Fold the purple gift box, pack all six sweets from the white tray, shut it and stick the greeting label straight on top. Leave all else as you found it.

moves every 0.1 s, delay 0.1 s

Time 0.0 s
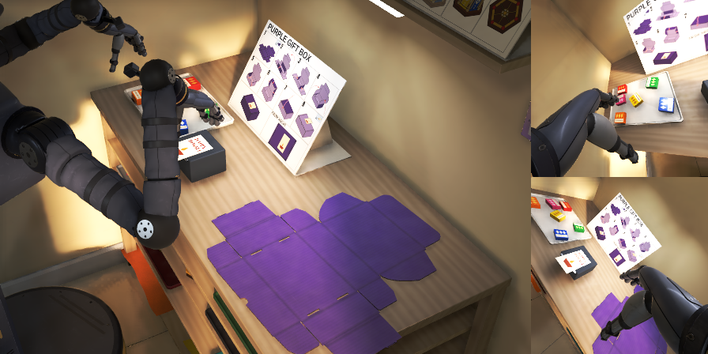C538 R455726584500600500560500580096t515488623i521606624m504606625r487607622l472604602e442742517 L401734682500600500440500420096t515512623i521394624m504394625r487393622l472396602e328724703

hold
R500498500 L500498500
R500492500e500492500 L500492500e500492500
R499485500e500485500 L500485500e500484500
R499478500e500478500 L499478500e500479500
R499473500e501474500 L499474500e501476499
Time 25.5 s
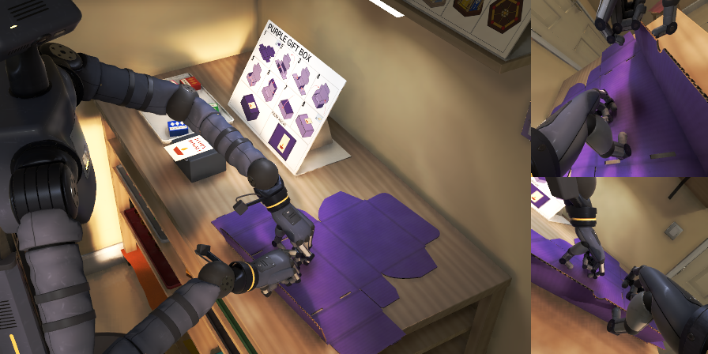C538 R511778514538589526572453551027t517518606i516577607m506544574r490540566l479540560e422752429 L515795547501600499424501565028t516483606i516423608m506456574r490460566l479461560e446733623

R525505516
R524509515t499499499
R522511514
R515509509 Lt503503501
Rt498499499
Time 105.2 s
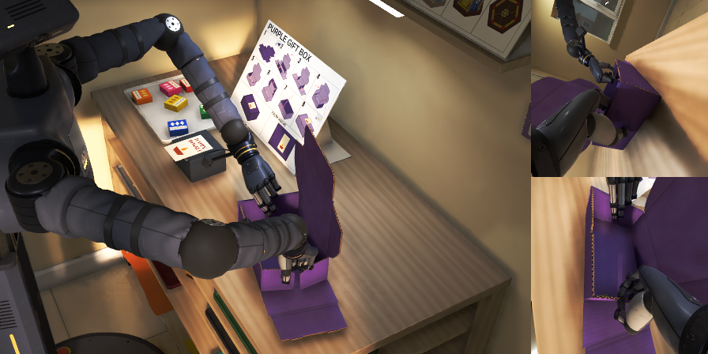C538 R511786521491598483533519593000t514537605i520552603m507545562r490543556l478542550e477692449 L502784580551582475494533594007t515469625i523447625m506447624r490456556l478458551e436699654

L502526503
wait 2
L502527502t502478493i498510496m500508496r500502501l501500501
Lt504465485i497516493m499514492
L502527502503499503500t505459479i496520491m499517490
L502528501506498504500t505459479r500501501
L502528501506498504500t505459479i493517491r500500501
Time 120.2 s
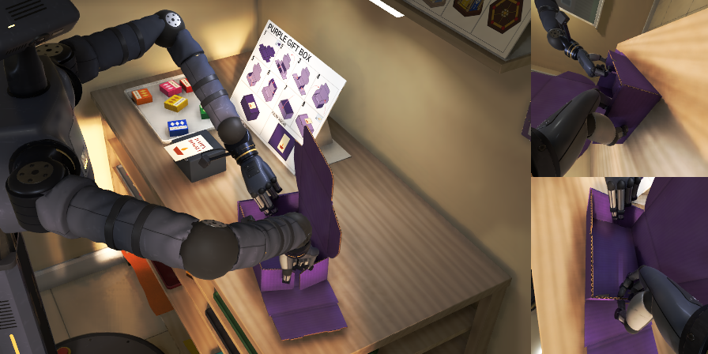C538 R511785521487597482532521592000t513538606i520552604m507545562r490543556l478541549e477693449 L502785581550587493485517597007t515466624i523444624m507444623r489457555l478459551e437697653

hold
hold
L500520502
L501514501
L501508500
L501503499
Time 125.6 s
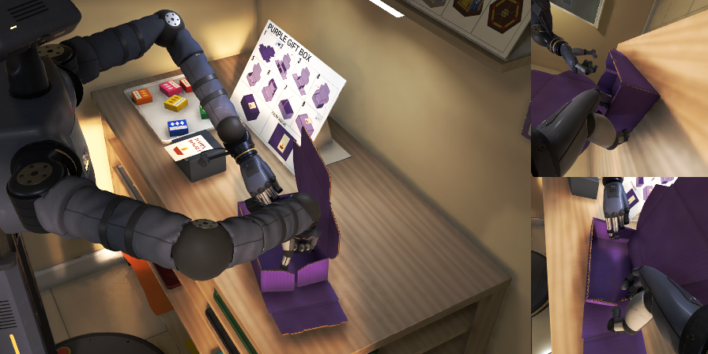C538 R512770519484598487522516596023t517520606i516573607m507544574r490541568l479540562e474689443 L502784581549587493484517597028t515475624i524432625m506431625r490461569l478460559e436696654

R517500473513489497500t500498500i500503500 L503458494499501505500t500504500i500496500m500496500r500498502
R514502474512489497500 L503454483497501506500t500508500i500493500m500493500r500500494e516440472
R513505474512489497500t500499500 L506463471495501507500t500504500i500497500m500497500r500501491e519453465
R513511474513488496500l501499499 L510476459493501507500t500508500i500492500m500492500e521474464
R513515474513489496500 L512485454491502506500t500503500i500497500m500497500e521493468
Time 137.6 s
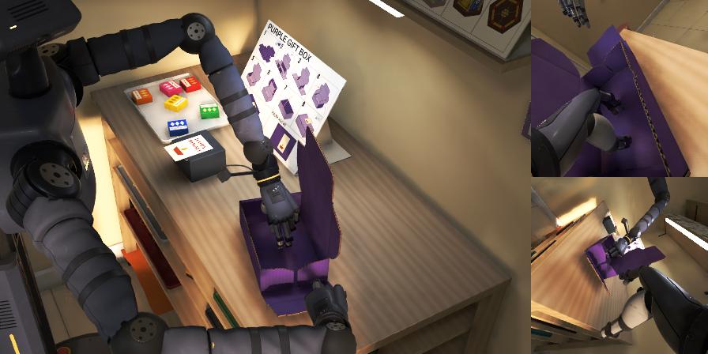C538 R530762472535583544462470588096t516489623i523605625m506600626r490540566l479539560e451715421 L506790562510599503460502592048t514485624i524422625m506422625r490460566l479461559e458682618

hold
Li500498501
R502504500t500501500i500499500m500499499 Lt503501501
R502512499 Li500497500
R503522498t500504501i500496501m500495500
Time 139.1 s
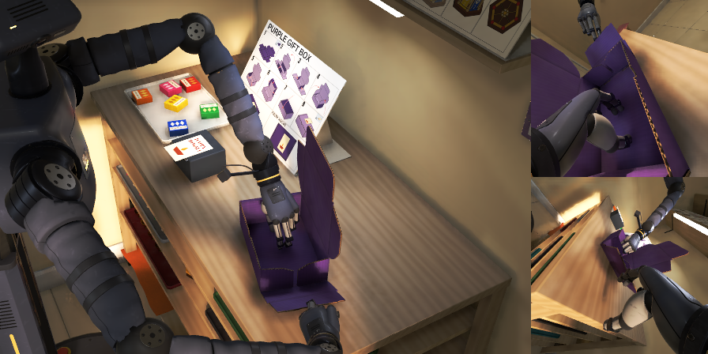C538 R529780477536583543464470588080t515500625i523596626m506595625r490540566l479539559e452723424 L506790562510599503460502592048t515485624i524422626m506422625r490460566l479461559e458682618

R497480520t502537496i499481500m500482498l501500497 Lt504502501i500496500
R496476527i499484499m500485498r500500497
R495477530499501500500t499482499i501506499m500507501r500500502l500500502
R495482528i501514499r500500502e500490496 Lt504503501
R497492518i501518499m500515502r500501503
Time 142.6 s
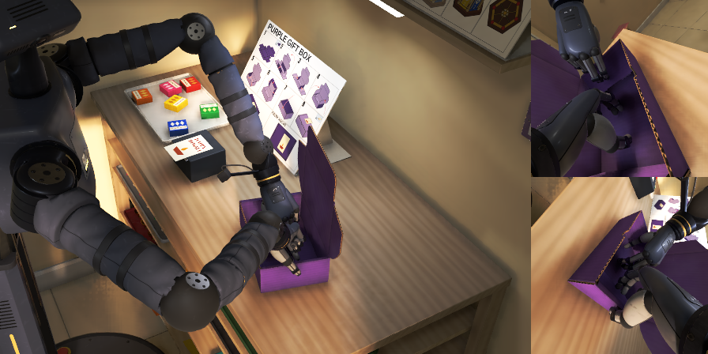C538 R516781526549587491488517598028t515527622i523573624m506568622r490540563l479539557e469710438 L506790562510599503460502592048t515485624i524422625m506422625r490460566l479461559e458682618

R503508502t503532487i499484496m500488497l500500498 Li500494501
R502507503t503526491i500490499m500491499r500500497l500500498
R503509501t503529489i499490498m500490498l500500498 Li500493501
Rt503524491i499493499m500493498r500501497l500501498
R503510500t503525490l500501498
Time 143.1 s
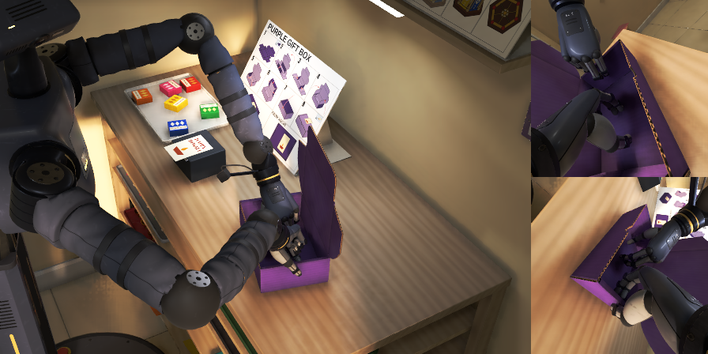C538 R516781525551585488489520597016t515531622i523563624m506562622r491540559l479540553e469710439 L506790562511599503460502592047t515484625i523422626m506422625r490460566l479461559e458682618

R504511500t502521492i500496498m500495498
Rt503530487i500492497m500491496r499501499l500501499 Li501493500
Rt504532486i499491497m500490496r499501499l500501499
Rt504536483i499486496m500486495
Rr500501499 Lt506506500
Ri498484495m499486496
hold
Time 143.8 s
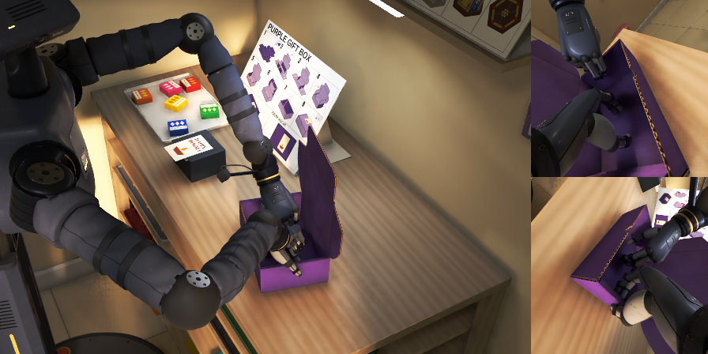C538 R516781526551585489489519598015t516531623i523563624m506561622r490542556l478542551e469710438 L506790562511599503460501592047t515484624i524421625m506422625r490460566l479461559e458682618

Li501494500
Lt506506501i501495500
hold
R504508498502498502500
R503505497508495504500 Lt506507501
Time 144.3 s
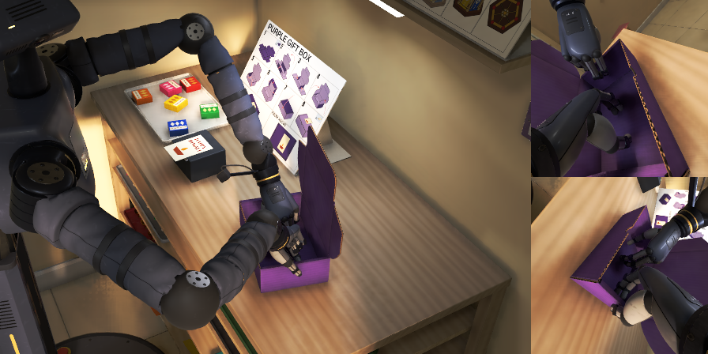C538 R516781526551586489489519598015t515531623i522562624m505560622r490542556l478542551e469710438 L506790562511599503460502592048t515484624i524421625m506422625r490460566l479461559e458682618

R503503497513492506500
R504504497515491507500t505535483m501486493r500501499
R504505498516492506500t505533484i499483493m501485492 Li500495501
R504507498515492505500
R503507499512494504500 Lt505506501
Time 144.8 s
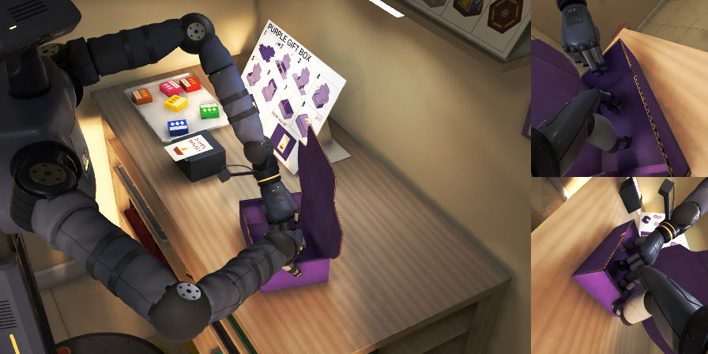C538 R516781524544589515476496597012t515535622i522563625m506561624r490543556l478542551e464712432 L507790562510599503460501592048t515485624i524422625m506422625r490460566l479461559e458682618

Rt504530486 Li500495501
R502507502502498501500 Lt505505501
Rm498484491 Li500494501
hold
hold
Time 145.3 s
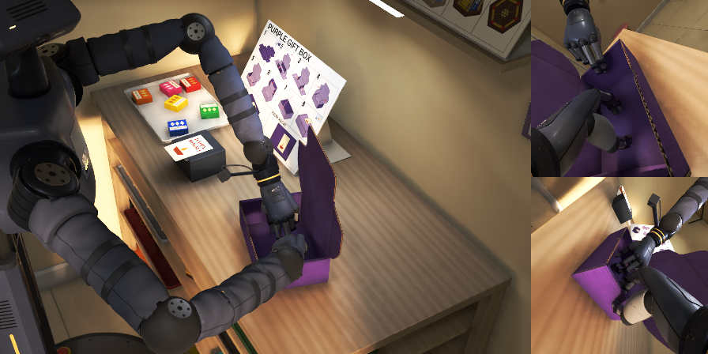C538 R516781524541587526471485594011t515536621i523563625m507561624r490543556l478542551e461717431 L507790562511599503460502592048t515485624i524422625m506422625r490460566l479461559e458682618

R502504503
R502501502t504528488i498482493 Lt505505501i500494500
R502499502
R502498502
R502498502
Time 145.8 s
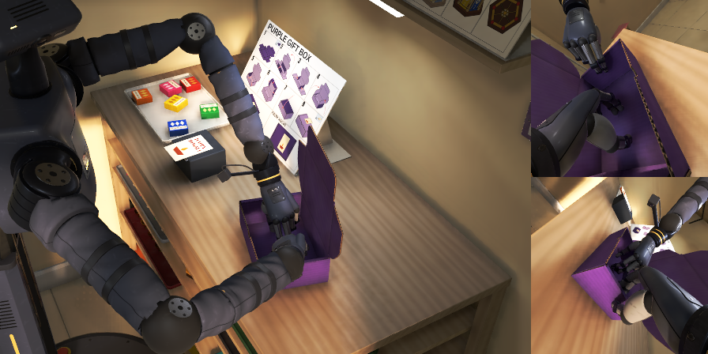C538 R516780524540588526470485594010t516536622i523562625m507560623r490543556l478542551e461717431 L507790562510599503460501592048t515485624i524421625m506422625r490460566l479461559e458682618

Lt505505501
hold
Li499495501
hold
hold
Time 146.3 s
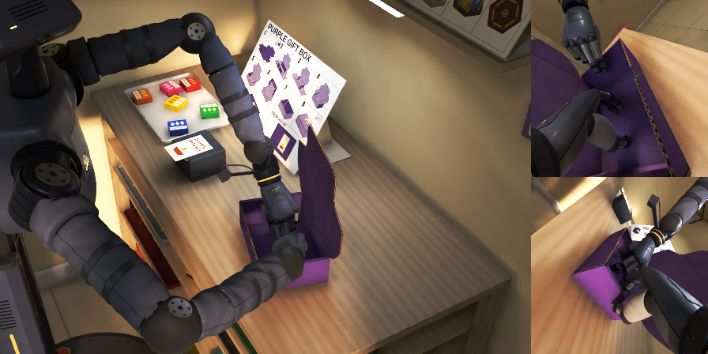C538 R516780524540588526470485594009t516536622i523561624m507559623r490543556l478542551e461716431 L507790562510599503460501592048t515485625i524421625m506422625r490460566l479461559e458681617

R502499503
Lt505505500i500495500
hold
Rt504531485i498484493m498483491
R502499503t503528487i498487495
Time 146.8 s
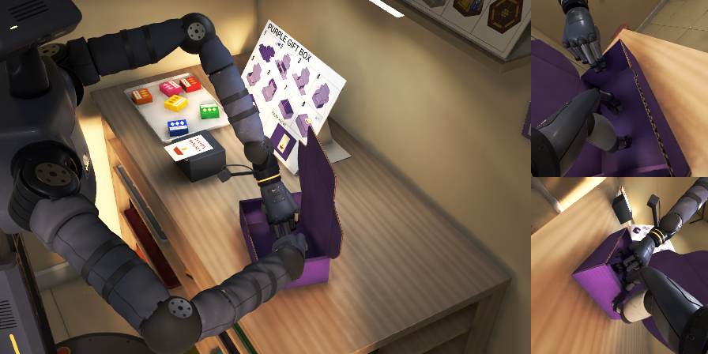C538 R516780524540588526470486594004t516538622i522557623m507557622r490543556l478542551e461716431 L507790562510599503460501592049t515485624i523422625m506422625r490460566l479461559e458682618

R502503503t502521492i499491497m498488495
R501508503t500517494i499494498m496490495 Lt504503501
R501512503t500514496i500496499m496492497
R502516504t501512496i500497499m498493496
R502519504t502511497i500498499m499494497 Li501496501
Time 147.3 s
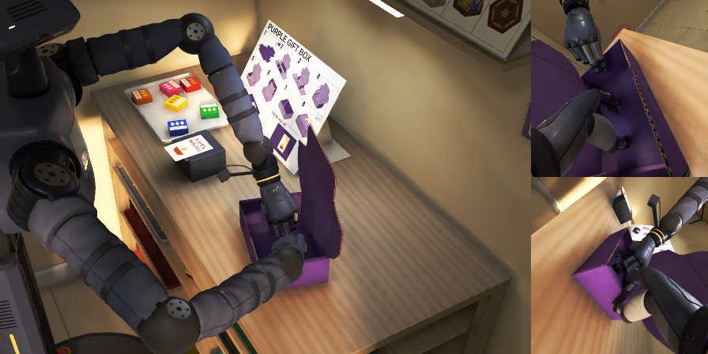C538 R516781524541587527470485594005t514536623i523556623m506556622r490543556l478542551e461717431 L506790562511599503460501592048t515485624i523421625m506422625r490460566l479461559e458682618

R503517504t504511497i500499500m500495498
R502513503t505510497i500501500m500496498
Rm500497499
Rt504510497
Ri500499500
Rt505513497i499498500m499496499r500500501 Li501496500
R502506503t506524490i499492497m499491495l500500501
R502504502t508535482i498487494m499486492
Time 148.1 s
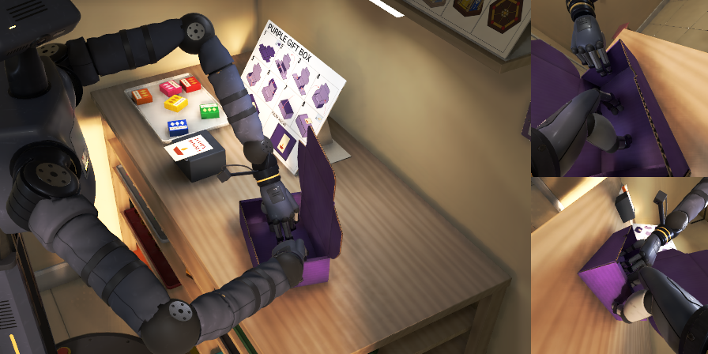C538 R516785524541587527470485594006t514535623i523556623m506556622r490543555l478542551e461720432 L507790562511599503460502592048t515485624i524421626m506422625r490460566l479461559e458682618

R502502502t508535482m500485491
R502500502t508535482i497487494m500484491l501500500 Lt505503500
R502499502 Li500497500
Ri498486494m503486492
Rm502485492 Li500497501
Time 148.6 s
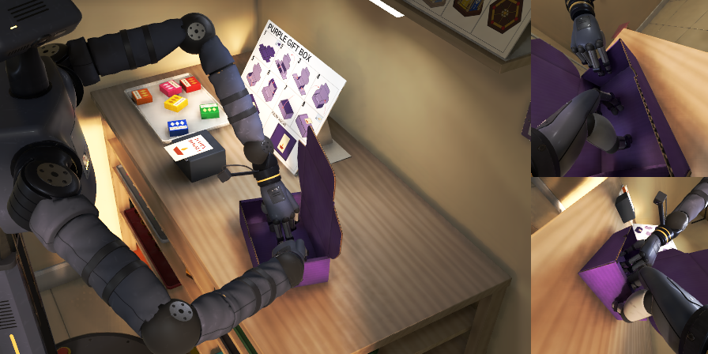C538 R516785524540588526470486594004t514537623i521556623m503555622r490543556l478542551e461719432 L507790562510599503460502592049t516485624i524421625m506422625r490460566l479461559e458682618

R502499502t507534482m500484491 Lt504502501
Rm497483490r499500499
Li500497501
Rt505528487i497489495m499486492 Lt504501501
Rt502511496i499496498m501495497r501500500
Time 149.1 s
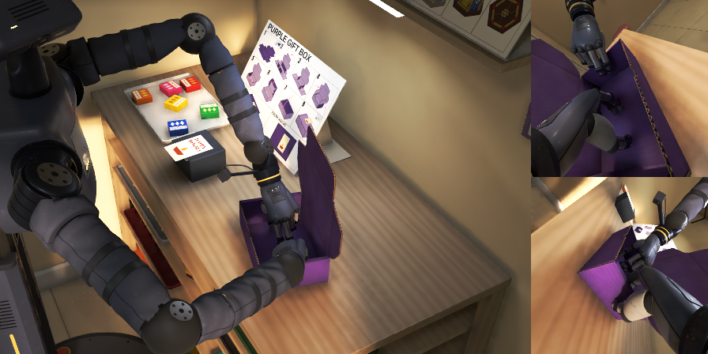C538 R517785524540588526470486594004t515537623i524556624m505556622r490543556l478542551e461719432 L507790562510599502460502592049t515485624i524421625m506422625r490460566l479461559e458682618

Rt501499500i500501500m501500500
Rt501498500i501502500m501502500
Rt500498500i501503500m500503500
Rt500498499i501504500m500504500 Li500498500
Rt500492500i500508501m500509501r499499504l500499503
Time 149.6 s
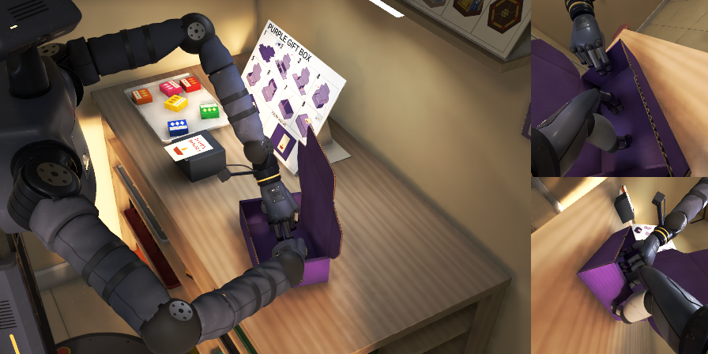C538 R516784524540588527470485594011t515533624i524558624m506558622r491543556l479542551e461719432 L507790562510599502460502592048t515485624i524421626m506422625r490460566l479461559e458682618

Rt500491500i500508501m500508502 Lt503501501
Rt500494501i499506501m500506502r500498507l501498506
Ri500503501m500503502r500500504l500499504
R502500501t500499501i500503501m500503501r500501503l500500503e502496500
R502491501500500501500r500500502l500500502e503491499
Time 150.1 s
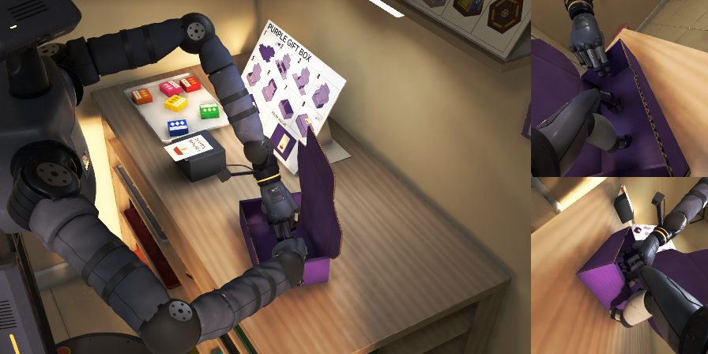C538 R516784524540588527470485594028t515525624i524567625m506567625r490541563l479540557e461719432 L507790562510599503460501592048t515484624i524421625m506422625r490460566l479461559e458682618

R502478500499500502500t500498500i500503500m500504500 Li500499501
R501463499499500503500t500497500i500504500m500504500
R501454498499501504500t500498500i500502500m500502500r500499501l500499501 L499514501t503502501i499498501m500499501
R502460496500507505500t500497500i500503500m500502500r500499501 L498507502497499499500m500499500
R502474493501513506500r500499501e495480489 L498496502493498497500t503505501i500495500m500496500
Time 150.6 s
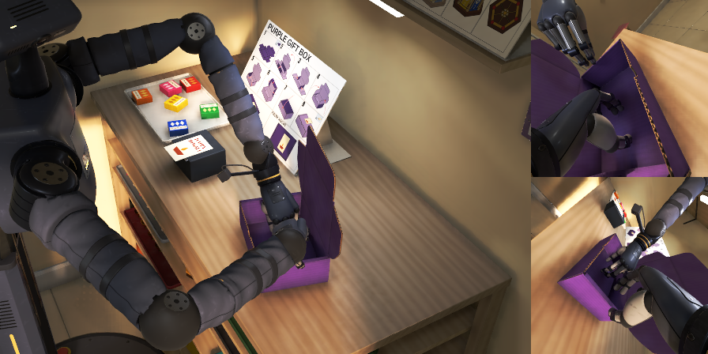C538 R516767523537590525472484595035t515522624i524572626m506572625r490541565l478539559e461711429 L507790562510599502460502592048t515485625i523421626m506421625r490460566l479461559e458682618

R501483492502516506500e493483489 L499478502488496494500t504507501
R500484492502518505500e492484489 L499460502485495492500t501506500i501499499
R499485491502519505500e492485490 L496454504484494491500t498503499i500498499m500497500
R499486490503519505500e491485489 L494457506485494492500t497503499i500496500m500495500
R501487489503518505500 L490465516488491495500i500496500m500496500
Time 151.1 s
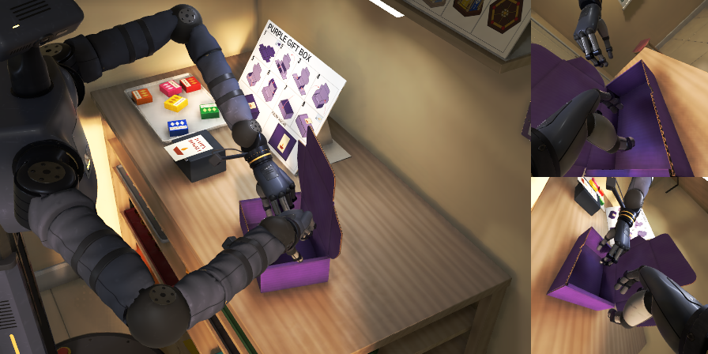C538 R516758518534592517505480598038t515520624i524573625m506573625r490540566l478539560e458702423 L506774563522596482454527585060t517491625i524417625m506417625r490460566l479461559e448686640

R502487489502518506500 L483473525492488498500t499503499i500496500m500496500
R501486490502519506500 L475483534496487501500t499502500i500498500e460500536
R500486490502519505500 L470492540499487504500t500503500i500497500m500497500e460493531
R500486489502519505500 L469496543500487505500e458492528
R501486489502519505500m500501500 L469498543501486505500t500502500m500498500
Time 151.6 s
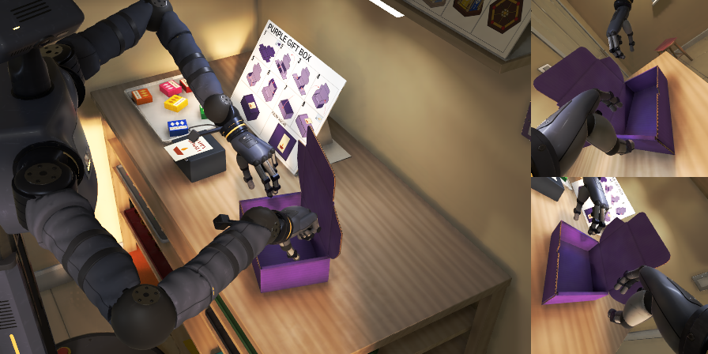C538 R516750512530595511539478589038t515520624i524573625m506573625r490540566l478539560e453697419 L494763579527594479437534570069t515495624i524411625m506411625r490460566l479461559e427689661

R501487489502518506500 L469499543501486505500i500499500
R501487489502518506500 L470499544501487505500
R501486489502519505500 L472499545501487505500e449497517
R501486490502519505500 L472499545501486506500e446502514
R501486490502518505500 L472499545501486506500e443509510
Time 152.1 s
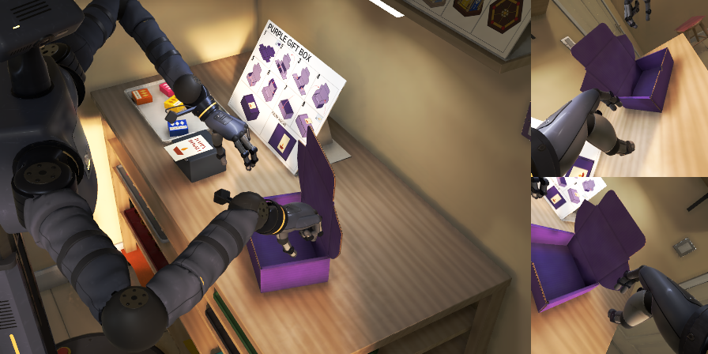C538 R517743506523597505569480570039t515520624i524573625m506574625r490540566l478539560e450696416 L479763603523596486419527551072t515496624i524410625m506410625r490460566l479461559e402686673

R501487489502518505500 L473499545501487505500e439516506
R500487489502519505500 L473500545501487505500e437521501
R501486489502519505500 L473499545501487505500e439521496
R501486489502518506500 L473499545501487505500e444516492
R501487489501518506500 L473499546501486505500e451511489
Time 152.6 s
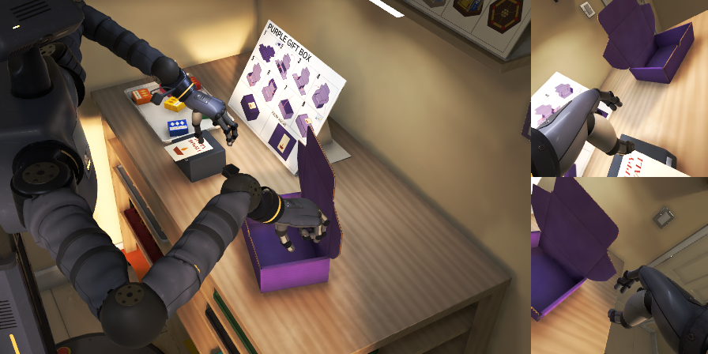C538 R517736500516599503590485541039t515520624i524573625m506574625r490540566l478539560e450694416 L464762627517598493406519530072t515496624i524410625m506410625r490460566l479461559e369695676

R501489491501515504500 L472500547501486506500e455507487
R501492494501511503500 L472500546501486506500e459505486
R500495496 L474498546501486505500e464505485
R500499498500502501500 L474498546501486505500e469504485
L473499546501487505500e473505485
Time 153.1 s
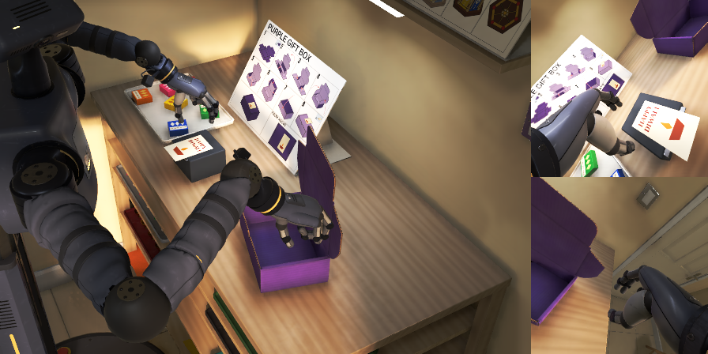C538 R517731497510599503597490522039t515520624i524573625m506574625r490540566l478539560e452692417 L449761652509600497401510504072t515496624i524410625m506410625r490460566l479461559e345699668

L473500546501487505500e476504486
L474502545501486505500e481503488
L475506543501485505500
L481522532501490504500
L488538519501495502500
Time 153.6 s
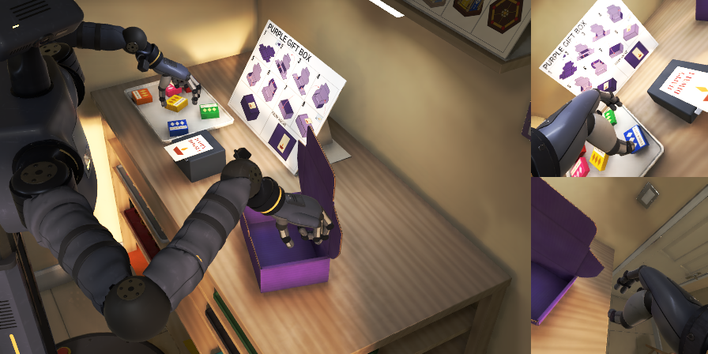C538 R517731497510599503597490522039t515520624i524573625m506574625r490540566l478539560e452691417 L435763676501600500402501479072t515496624i524410625m506410625r490460566l479461559e333701662

L495541508e508502505
L499532503e508503505
L500517500500500500500e505502503
hold
hold
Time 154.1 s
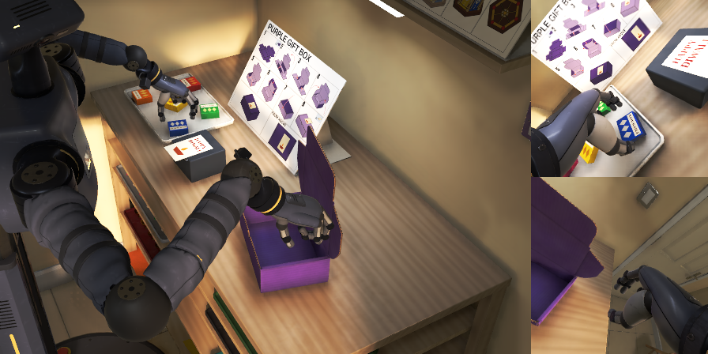C538 R517731497510599503597490522039t515520624i524573625m506574625r490540566l478539560e452691417 L433779679500600500403500477072t515496624i524410625m506410625r490460566l479461559e336701663

L500500500
hold
hold
R499500500
R497499499
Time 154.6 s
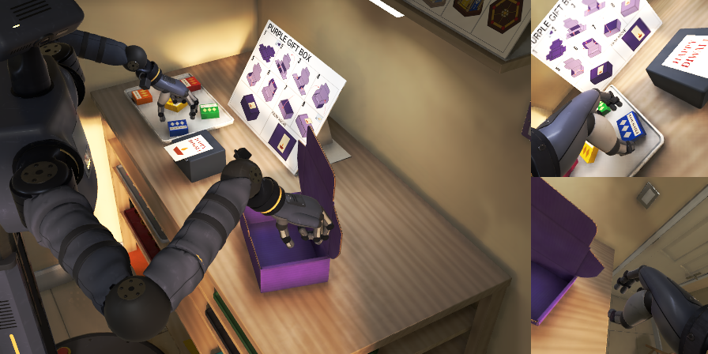C538 R517732497510599503597490522039t515520624i524573625m506574625r490540566l478539560e452691417 L433779679500600500403500477072t515496624i524410625m506410625r490460566l479461559e336701663

hold
hold
hold
L499510502
L498519504t500498500i500502500m500502500
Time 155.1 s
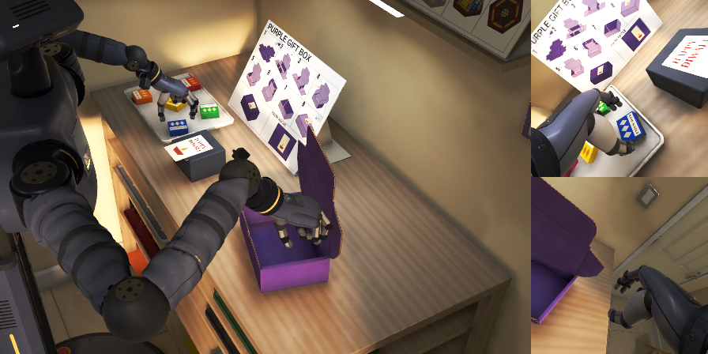C538 R516731496510599503597490522039t515520624i524573625m506574625r490540566l478539560e451691417 L433779679500600500403500477072t515496624i524410625m506410625r490460566l479461559e336701663

L498521503t500495500
L499517501t500497500i500503500m500503500e509495506
L499510500t500495500i500505500m500505500e509491506
L500505500t500496500m500505500e506493504
Lt500496500i500505500m500505500
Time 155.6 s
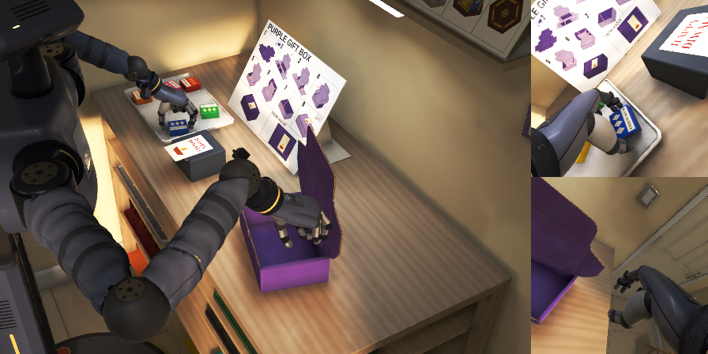C538 R516731497510599503597490522039t515520624i524573625m506574625r490540566l478539560e451692417 L432788680500600500403500477063t515492624i524414625m506414625r490460566l479461559e341699666

Lt500496500i500505500m500505500
Lt500496500i500505500m500505500
Lt500496500i500505500m500505500
Lt500499500i500501500m500501500
Lt500493500i500503500m500502500r500500499l500500499
Lt501485498i499505499m500505498r500500497l501500497
Lt501481497i499508499m500507498
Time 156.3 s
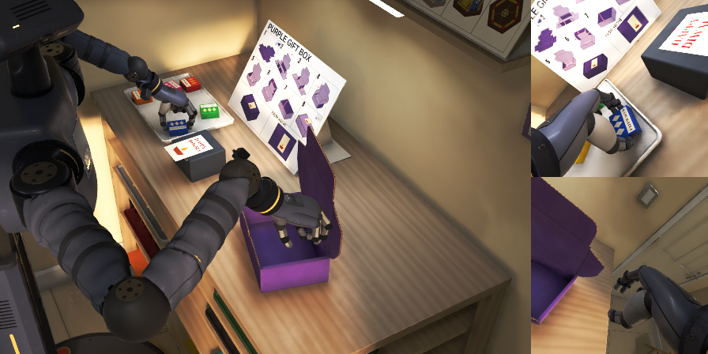C538 R516731496510599503597490522039t515520624i524573625m506574625r490540566l478539560e451691417 L433788680500600500403500477054t515489625i524420626m506420625r490460566l478461559e341698667

Lt501483498m500508498r500500497
Lt501483497i499511499m500510498r500500497l501499497
hold
Lr500500497
Lt500482498i500509499r500499497l500500498
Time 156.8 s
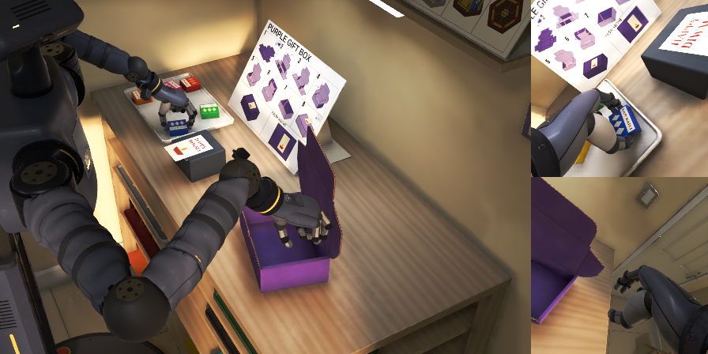C538 R516731497510599503597490522039t515520624i524573625m506574625r490540566l478539560e451691417 L433788680500600500403500477051t516487624i523421625m506421625r490460561l479460555e341698667

L500493500
L500482499
L499468499t501481497r500499498l500499498
L499454500
L504449493e486498491
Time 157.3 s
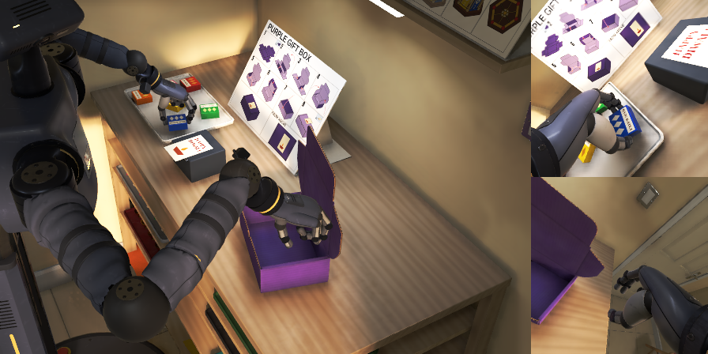C538 R516731497510599503597490522039t515520624i524573625m506574625r490540566l478539560e451691417 L433781680500600500403500477051t515487624i524421625m506421625r490459558l479460552e338697665

L511454481i499509499r499499499l500499499e492503495
L520468469
L526485459
L530497453
L530501450
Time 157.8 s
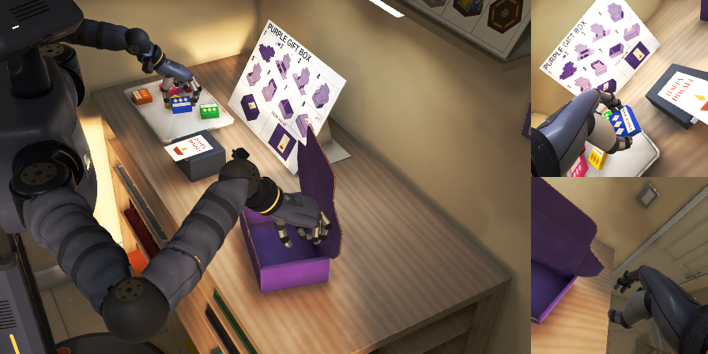C538 R516731496510599503597490522039t515520624i524573625m506574625r490540566l478539560e451692417 L440761668500600500403500477051t515487624i524421625m506421625r490458556l478458551e337697665

L530501450
L530501451
L530502451
L530501451t502482498
L529501451e569495509
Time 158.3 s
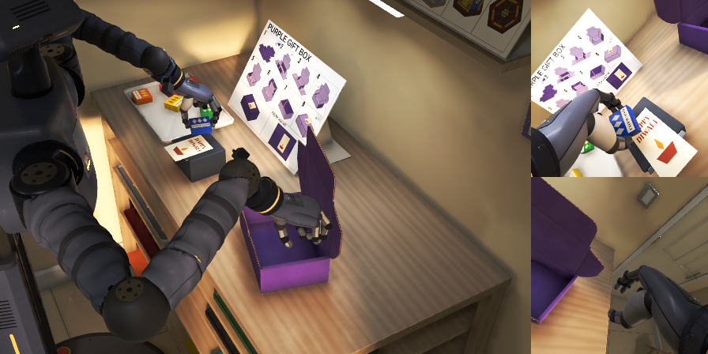C538 R516731497510599503597490522039t515520624i524573625m506574625r490540566l478539560e451692417 L456762642500600500403500477051t515487624i524421625m506421625r490457556l478458551e362695674

L529501451e573493503
L530501451e575493495
L530501451e574496488
L530501451e571499481
L529501451e568499474
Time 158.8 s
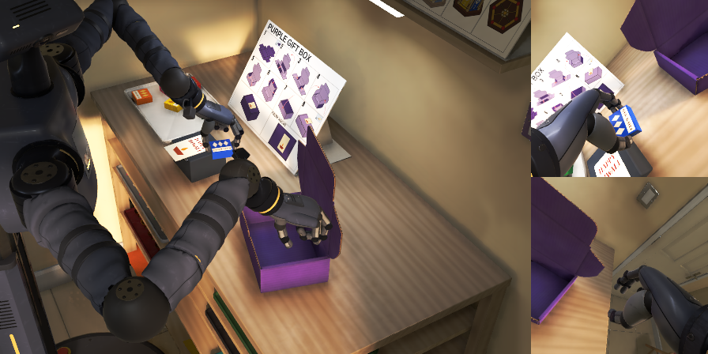C538 R516731497510599503597490522039t515520624i524573625m506574625r490540566l478539560e451691417 L471762616500600500403500477051t516487625i524421625m506421625r490457556l478458551e401692674

L528501450
L528500450
L527500450
L526500449e548502459
L525499448e544501456
